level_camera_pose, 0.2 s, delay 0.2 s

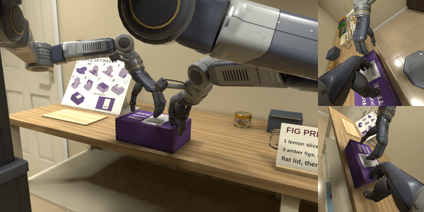R 60 236 714, -4 98 18, -27 -19 95, 46, tips 14 16 124, 21 77 125, 4 76 125, -12 78 122, -27 80 110. L -46 212 803, -12 99 -2, -91 -10 40, 73, tips 15 -3 124, 21 -90 125, 4 -91 125, -12 -91 122, -28 -92 108. Base. Camera 329, 0 23 97, 100 -2 0
R515559428496598518473481595046t500500500i500500500m500500500r500500500l500500500 L489553451488599498409490540073t500500500i500500500m500500500r500500500l500500500 B500500500

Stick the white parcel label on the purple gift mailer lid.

R515563428496599513474486595053m500512505 L489553452488599497409490540073
